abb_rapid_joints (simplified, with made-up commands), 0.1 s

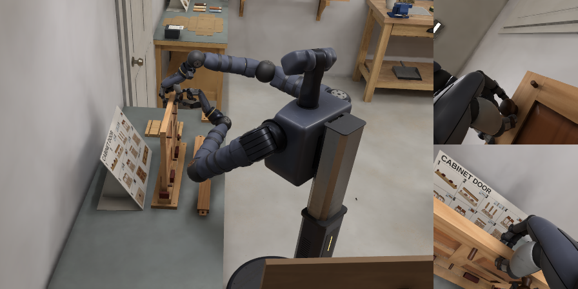R joints 97 -9 -78 53 79 -67 17, 606 193 360, 0 0 -100, 68 73 0, 18, tips 15 28 125, 24 61 125, 6 61 125, -10 43 56, -22 41 51. L joints 44 13 -64 92 -78 -84 46, 632 111 345, 68 73 3, -34 36 -87, 15, tips 15 -26 124, 15 -67 125, 6 -43 72, -10 -40 64, -21 -40 57. Torso joints 721. Base. Camera -714 1173 1268, 59 -57 -56, -67 -74 5
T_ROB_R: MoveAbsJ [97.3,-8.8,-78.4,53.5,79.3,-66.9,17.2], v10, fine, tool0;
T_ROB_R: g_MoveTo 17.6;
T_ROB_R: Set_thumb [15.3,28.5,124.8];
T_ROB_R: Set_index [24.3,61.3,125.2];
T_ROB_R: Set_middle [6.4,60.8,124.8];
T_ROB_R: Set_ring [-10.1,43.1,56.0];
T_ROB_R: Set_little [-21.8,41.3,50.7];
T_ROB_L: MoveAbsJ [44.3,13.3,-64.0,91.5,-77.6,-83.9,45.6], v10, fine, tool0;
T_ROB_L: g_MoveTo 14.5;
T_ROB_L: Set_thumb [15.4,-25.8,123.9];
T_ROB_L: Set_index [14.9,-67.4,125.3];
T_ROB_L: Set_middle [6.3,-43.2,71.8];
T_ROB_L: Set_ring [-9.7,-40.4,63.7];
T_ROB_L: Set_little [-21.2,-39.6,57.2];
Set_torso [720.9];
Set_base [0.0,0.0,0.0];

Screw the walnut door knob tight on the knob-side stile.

T_ROB_R: MoveAbsJ [97.3,-8.8,-78.4,53.4,79.3,-66.8,17.1], v10, fine, tool0;
T_ROB_R: g_MoveTo 3.1;
T_ROB_R: Set_thumb [15.7,40.4,121.9];
T_ROB_R: Set_index [22.7,56.3,123.3];
T_ROB_R: Set_middle [6.0,54.6,122.2];
T_ROB_R: Set_ring [-10.4,42.5,56.2];
T_ROB_R: Set_little [-21.4,41.3,50.7];
T_ROB_L: MoveAbsJ [45.6,18.2,-64.0,101.4,-61.3,-77.9,18.5], v400, fine, tool0;
T_ROB_L: g_MoveTo 0.2;
T_ROB_L: Set_thumb [16.3,-36.0,121.5];
T_ROB_L: Set_index [17.0,-55.8,122.7];
T_ROB_L: Set_middle [6.3,-43.2,68.8];
T_ROB_L: Set_ring [-9.7,-40.4,60.7];
T_ROB_L: Set_little [-20.2,-39.6,55.3];
